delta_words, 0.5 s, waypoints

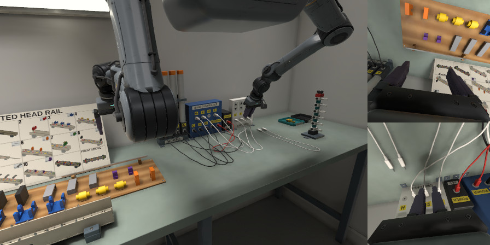R 370 324 1088, -18 90 39, -91 0 -42, 20. L -273 226 673, -10 97 23, -91 1 -42, 94. Base. Camera 428, -2 31 95, 100 5 0

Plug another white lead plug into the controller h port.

R right 86 down 22 near 36 tipaway 0 L right 0 tipaway 0 B500500500
